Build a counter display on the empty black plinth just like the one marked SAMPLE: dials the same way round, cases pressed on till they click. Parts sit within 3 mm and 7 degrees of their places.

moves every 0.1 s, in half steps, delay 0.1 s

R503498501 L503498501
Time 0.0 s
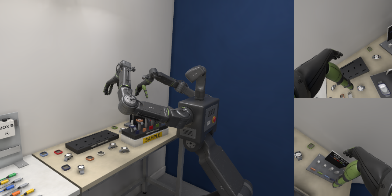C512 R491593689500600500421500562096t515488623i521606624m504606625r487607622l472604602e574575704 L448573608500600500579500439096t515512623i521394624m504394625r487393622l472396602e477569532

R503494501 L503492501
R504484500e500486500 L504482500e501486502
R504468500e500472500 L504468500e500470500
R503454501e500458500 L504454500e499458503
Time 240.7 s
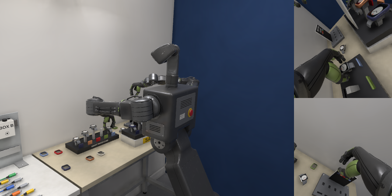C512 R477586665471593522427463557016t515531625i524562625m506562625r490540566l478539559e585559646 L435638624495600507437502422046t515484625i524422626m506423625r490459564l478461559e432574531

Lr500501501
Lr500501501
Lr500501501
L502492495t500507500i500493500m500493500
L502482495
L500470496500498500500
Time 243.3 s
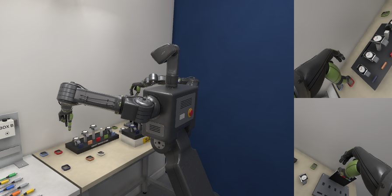C512 R477586665471593523427463557016t515531625i524562625m506562625r490540566l478539559e586559646 L378620570499600499550500414059t515490625i524416626m506416625r490460566l478461559e417548481

L457546457502470499500e495534487
L465552462500472500500e495538494
L470562468500472500500
L476564476500476500500
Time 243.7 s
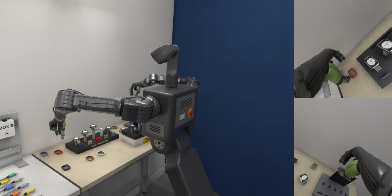C512 R477586665471593523427463557016t515531625i524562625m506562625r490540566l478539559e585559646 L370632562500600500568500427059t515490625i524416626m506416625r490460566l478461559e416555479

L487564484500480500500
L495554491500484500500
L497542495500488500500
L500530496500492500500
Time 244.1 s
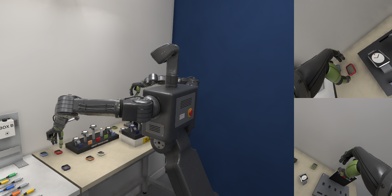C512 R477586665471593523427463557016t515531625i524562625m506562625r490540566l478539559e586559646 L368644560500600500577499436059t515490625i524416626m506416625r490460566l478461559e415561482

L501522497
L502512499501498502500
hold
hold
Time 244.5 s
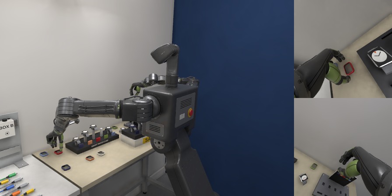C512 R477586665471593523427463557016t515531625i524562625m506562625r490540566l478539559e586559646 L368648559500600500578500437059t515490625i524416626m506416625r490460566l478461559e415563482

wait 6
L502498499
hold
hold
hold
L504506500
L505516502502500499500e500504513
L505522502e500510513
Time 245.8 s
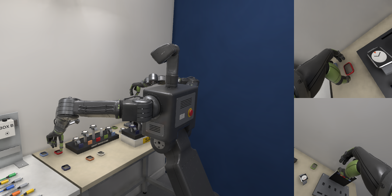C512 R477586665471593523427463557016t515531625i524562625m506562625r490540566l478539559e586559646 L368649560500600500578500437059t515490625i524416626m506416625r490460566l478461559e415564484

L502520499e499516512
L503518496e500512509
L501510497e500508509
L502506499
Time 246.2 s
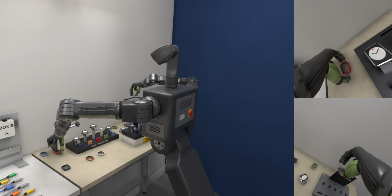C512 R477586665471593523427463557016t515531625i524562625m506562625r490540566l478539559e585559646 L368653560500600501578500437059t515490625i524416626m506416625r490460566l478461559e416566485

hold
hold
hold
Lt500494500i500504500m500505500
hold
